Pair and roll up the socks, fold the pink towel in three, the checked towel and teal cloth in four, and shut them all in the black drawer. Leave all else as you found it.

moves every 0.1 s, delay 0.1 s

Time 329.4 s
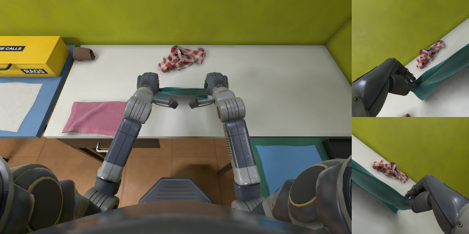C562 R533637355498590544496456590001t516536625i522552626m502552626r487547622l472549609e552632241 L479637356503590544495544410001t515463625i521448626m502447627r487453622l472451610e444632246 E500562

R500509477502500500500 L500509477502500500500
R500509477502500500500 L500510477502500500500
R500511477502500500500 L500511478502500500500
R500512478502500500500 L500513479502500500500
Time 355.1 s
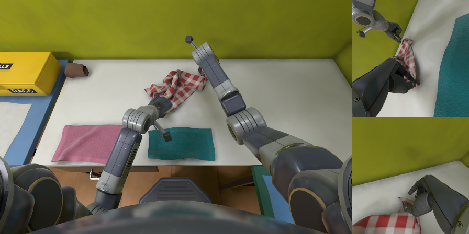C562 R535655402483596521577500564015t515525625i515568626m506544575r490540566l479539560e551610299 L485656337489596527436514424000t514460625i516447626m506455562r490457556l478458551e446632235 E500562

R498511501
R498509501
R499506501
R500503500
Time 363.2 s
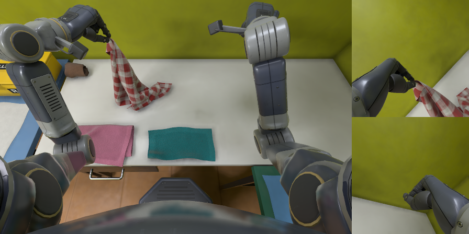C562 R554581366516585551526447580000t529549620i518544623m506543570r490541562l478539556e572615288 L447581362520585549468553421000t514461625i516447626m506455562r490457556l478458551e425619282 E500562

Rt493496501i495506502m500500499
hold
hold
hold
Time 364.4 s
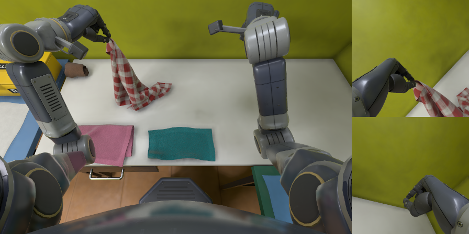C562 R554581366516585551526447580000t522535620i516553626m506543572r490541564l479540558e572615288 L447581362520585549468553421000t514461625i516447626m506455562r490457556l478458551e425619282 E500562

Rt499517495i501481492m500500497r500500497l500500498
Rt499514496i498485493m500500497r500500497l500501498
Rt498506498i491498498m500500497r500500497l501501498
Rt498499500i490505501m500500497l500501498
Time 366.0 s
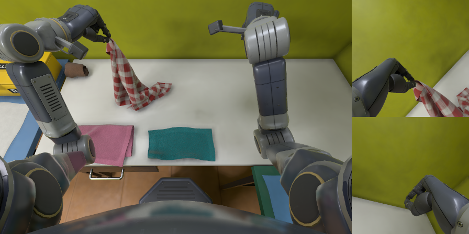C562 R554581366516585551526447581000t517536622i517548624m506544566r490542558l479541553e572615288 L447581362520585549468553421000t514461625i516447626m506455562r490457556l478458551e425619282 E500562

Rr500500502
Rt500503499
Rt500501500i498506502m500499502
Rt499487503i497516504m499499514r500498505l501500502
Rt499474504i498539503m498511539r499499530l503495514
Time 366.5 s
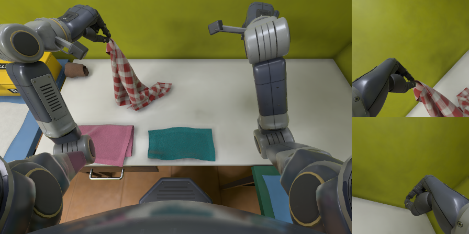C562 R554581366516585551526447581000t517533623i516553626m506543572r490541561l479540555e572615288 L447581362520585549468553421000t514461625i516447626m506455562r490457556l478458551e425619282 E500562

Rt500460501i500546500m498541552r497525556l501506541
Rt500463498i502541496m498561540r494560553l495540551
Ri502520497r498565528l491568530
Ri501510497l494551507
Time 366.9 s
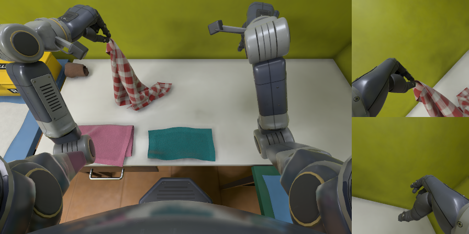C562 R554581367516585551526447581095t516489624i517601625m503598627r486591624l476576610e572615288 L447581362520585549468553421000t514461625i516447626m506455562r490457556l478458551e425619282 E500562

Rt499497499i503506498m501508499r502516498l498523495
Ri503505499r501504499l499509496
R500501499t499505501i503493502m500497499r500496499l499498501
R498505499499497500500t500514501i501484502m500489499r500488500l500490504
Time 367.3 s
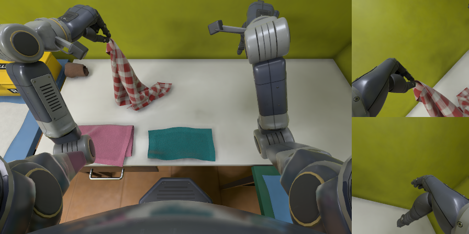C562 R554581367516585551526447580096t515488623i520604625m504604626r488605622l472600605e572615288 L447581362520585549468553421000t514461625i516447626m506455562r490457556l478458551e425619282 E500562

R494510500497494500500t500516501i501489501m500489500r500489500l500490504
R490517500496491500500t500514500i500494499m500488500r500488500l500488502
R487523501495488500500t499513500i500494499m500488500r500489500l499490500
R485525501494486499500t499513500i500491499m500488500r500489500
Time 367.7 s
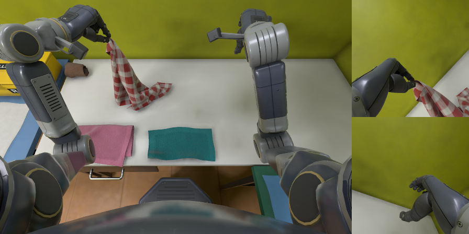C562 R550588367510588547515452586067t515507624i520590626m504588625r488589622l473582610e571618284 L447581362520585549468553421000t514461625i516447626m506455562r490457556l478458551e425619282 E500562

R484525502494486499500t500510500i501490499m500488500r500488500l500498499
R483525503494486500500t500503500i501490500m500495500r500495500l500499500
R482524503494486500500t500502500i500495500m500496500r500495500
R482525503495487500500t500500501i499500500m500499500
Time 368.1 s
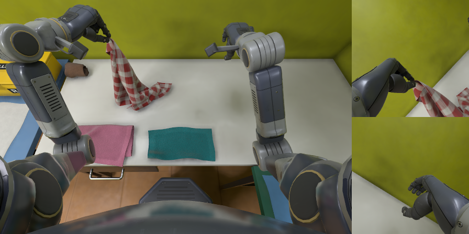C562 R542600368502592540495460592048t515515624i521578625m504578625r488579622l472579609e571621280 L447581362520585549468553421000t514461625i516447626m506455562r490457556l478458551e425619282 E500562

R482524503495487500500t500507500i500498500m500497500e503501495
R481524503494486500500t500502500i500498500m500499500
R480524504494486500500t500507499i500495500m500498500
R479524504494486500500t500498500i500499500m499500500
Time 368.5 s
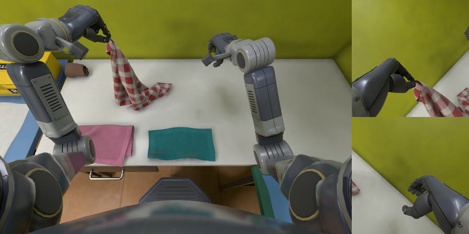C562 R533611370494595531476468592041t515520624i521576625m504576625r488577622l472578609e572621279 L447581362520585549468553421000t514461625i516447626m506455562r490457556l478458551e425619282 E500562

R479524504495487500500i500501500m500501500
R479524504495487499500m500501500
R478524504495486499500
R477523505496486498500
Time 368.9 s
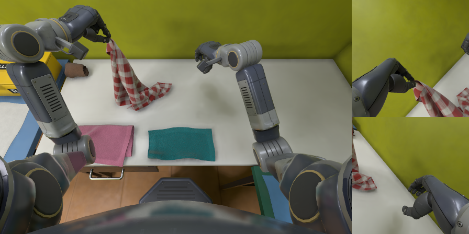C562 R525621372491597522459476588044t515518624i521576625m504577625r488577622l472578609e571621280 L447581362520585549468553421000t514461625i516447626m506455562r490457556l478458551e425619282 E500562

R476523505496486497500
R474523506496486497500
R474523507497486497500
R473523507497486497500
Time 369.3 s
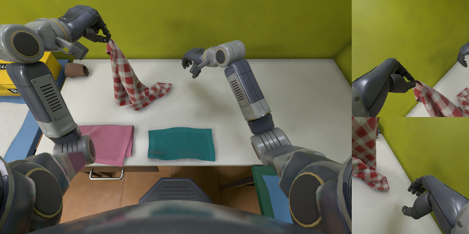C562 R514631375491599514440483579044t515518624i521576625m504577625r488577622l472578609e570618286 L447581362520585549468553421000t514461625i516447626m506455562r490457556l478458551e425619282 E500562

R473523507496487496500
R472523507497487497500
R471522508497487497500
R474520507497488497500
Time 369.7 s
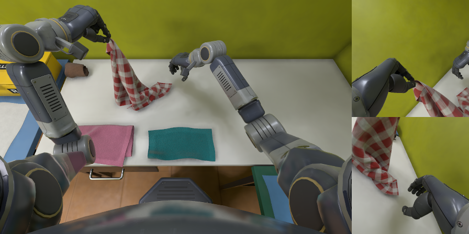C562 R500643378495600506423492563044t515518624i521576625m504577625r488577622l472578609e564611296 L447581362520585549468553421000t514461625i516447626m506455562r490457556l478458551e425619282 E500562

R478516506498489498500
R484512503498492499500
R490507502499496499500
R496502500
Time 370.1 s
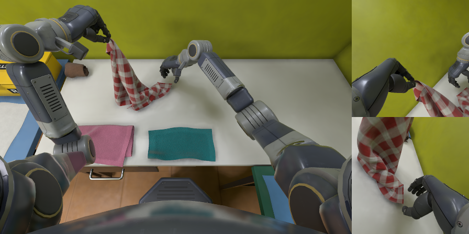C562 R492649381497600502416497554044t515518624i521576625m504577625r488577622l472578609e557606302 L447581362520585549468553421000t514461625i516447626m506455562r490457556l478458551e425619282 E500562

R499500499
hold
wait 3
R502499499
R502499499500499500500
